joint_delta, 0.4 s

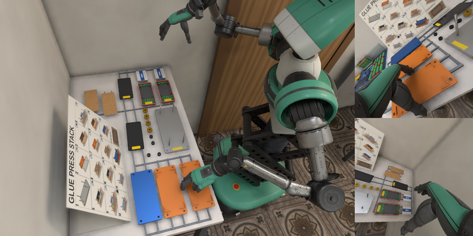R joints 89 19 -40 96 43 -115 45, 555 -81 332, 0 0 -100, 100 0 0, 96, tips 15 -12 123, 21 106 124, 4 106 125, -13 107 122, -28 104 102. L joints -29 45 31 135 32 -72 39, 379 407 16, 1 0 -100, -92 -39 -1, 96, tips 15 11 123, 24 -104 124, 6 -105 125, -10 -40 66, -21 -39 60. Torso joints 210. Base. Camera 458 830 948, 4 -62 -78, -99 -14 6

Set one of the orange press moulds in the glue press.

L500500500500500500500474t500490501i500508501m500509500r500500500l500500500
